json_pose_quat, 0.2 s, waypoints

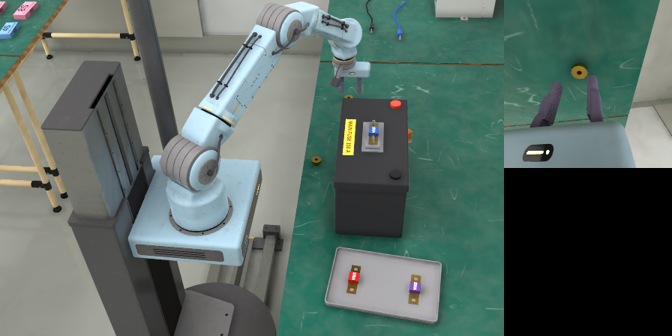R 390 548 55, 0 0 -100, -100 -2 0, 40. Base. Camera 491 -1080 1222, -19 72 -67, 98 17 -9
{"arm": {"position": [0.390, 0.548, 0.055], "rotation": [0.001, -0.713, 0.701, 0.001], "gripper": 0.040}, "base": [0.000, 0.000, 0.000]}

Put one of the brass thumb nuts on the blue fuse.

{"arm": {"position": [0.389, 0.551, 0.037], "rotation": [0.005, -0.716, 0.698, -0.001]}}
